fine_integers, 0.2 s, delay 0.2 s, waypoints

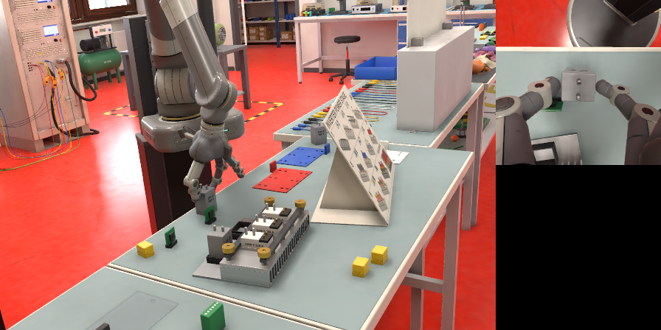R 352 -45 70, -23 -14 -96, -52 85 0, 49, tips 0 -37 176, 30 124 157, 0 35 178, -30 124 157. Base. Camera 1642 -448 606, -87 36 -34, 41 91 -8
35239,-4478,6957,7793,-27724,1031,4883,0,-3735,17565,3034,12421,15707,0,3478,17795,-3034,12420,15704,0,0,0

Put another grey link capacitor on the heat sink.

35240,-4487,7019,7797,-27786,1107,2800,0,-3016,17474,3034,12311,15815,0,2483,17613,-3034,12273,15851,2,0,6
